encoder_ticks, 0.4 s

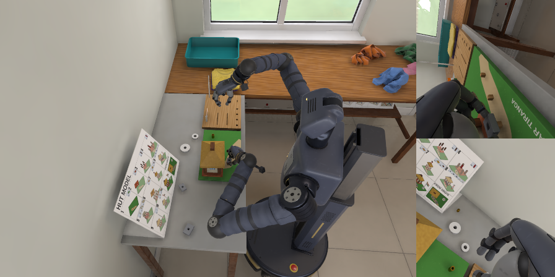R joints 112 57 -79 117 89 -84 44, 478 -191 313, 0 0 -100, 95 31 0, 21, tips 15 29 124, 24 64 125, 6 65 125, -10 40 66, -21 39 60. L joints 56 22 -83 130 22 -75 6, 398 -61 43, 57 6 -82, -11 99 0, 15, tips 15 -25 124, 15 -66 125, 7 -44 66, -10 -42 59, -21 -40 54. Torso joints 574. Base. Camera 201 717 1187, 24 -59 -77, -94 -33 -4
3326,2701,1153,3383,3060,1090,2552,21,15,29,124,24,64,125,6,65,125,-10,40,66,-21,39,60,2688,2304,1109,3524,2296,1196,2116,15,15,-25,124,15,-66,125,7,-44,66,-10,-42,59,-21,-40,54,574,0,0,2048

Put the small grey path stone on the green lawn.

3326,2701,1153,3383,3060,1090,2552,20,15,29,124,24,65,125,6,64,125,-10,40,66,-21,39,59,2676,2305,1101,3515,2281,1208,2114,0,15,-30,123,15,-61,124,7,-44,66,-10,-42,59,-21,-41,53,574,0,0,2048
